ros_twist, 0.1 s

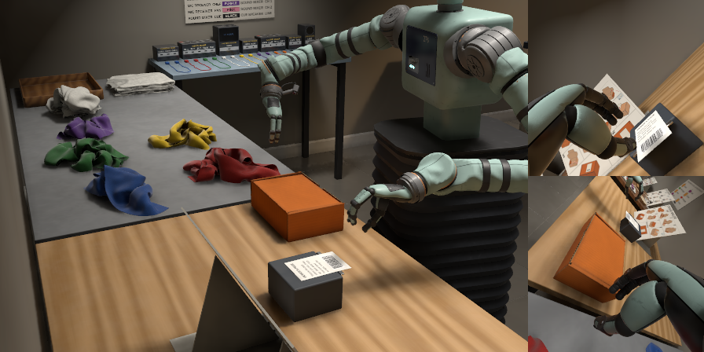R 453 -129 163, 8 2 -100, 13 99 3, 36, tips 13 15 105, 18 63 105, 4 63 105. L 386 427 148, 60 15 -79, -77 -19 -62, 30, tips 13 -18 105, 17 -61 105, 4 -61 105. Base. Camera 768 1468 686, -16 -92 -37, -98 18 -2

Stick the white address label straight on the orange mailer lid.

right_twist: {linear: {x: 0.000, y: 0.000, z: 0.000}, angular: {x: 0.00, y: 0.00, z: 0.00}}
right_gripper: {position: 0.035}
right_thumb: {thumb_x: 0.000, thumb_y: 0.000, thumb_z: 0.000}
right_index: {index_x: 0.000, index_y: 0.000, index_z: 0.000}
right_middle: {middle_x: 0.000, middle_y: 0.000, middle_z: 0.000}
left_twist: {linear: {x: 0.002, y: 0.006, z: 0.007}, angular: {x: 0.00, y: 0.00, z: 0.00}}
left_gripper: {position: 0.030}
left_thumb: {thumb_x: 0.000, thumb_y: 0.000, thumb_z: 0.000}
left_index: {index_x: 0.000, index_y: 0.000, index_z: 0.000}
left_middle: {middle_x: 0.000, middle_y: 0.000, middle_z: 0.000}
cmd_vel: {linear: {x: 0.000, y: 0.000}, angular: {z: 0.00}}
